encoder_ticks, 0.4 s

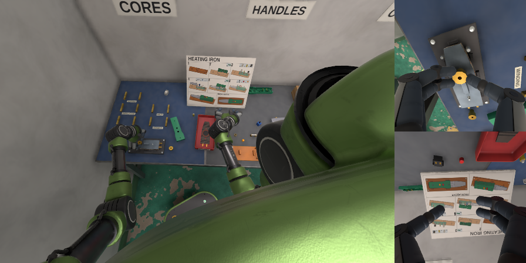R joints 13 -16 103 -63 -62 -36, 477 -430 150, 72 -39 -57, 46 89 -3, 53, tips 0 -36 133, 12 35 134, -12 35 134. L joints -12 14 70 27 -58 130, 575 80 47, -3 5 -100, 61 -79 -6, 16, tips 0 18 129, 12 -15 130, -12 -15 130. Torso joints 750. Base. Head -28 63. Camera 89 -31 945, 39 -21 -89, -48 -88 0
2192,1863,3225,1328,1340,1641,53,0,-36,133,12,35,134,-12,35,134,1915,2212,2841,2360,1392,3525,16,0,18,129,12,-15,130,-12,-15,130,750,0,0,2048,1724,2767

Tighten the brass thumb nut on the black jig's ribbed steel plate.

2192,1864,3225,1328,1340,1642,53,0,-36,133,12,34,134,-12,35,133,1942,2336,2655,2462,1048,2896,1,0,10,126,12,-12,129,-12,-13,129,750,0,0,2048,1724,2767
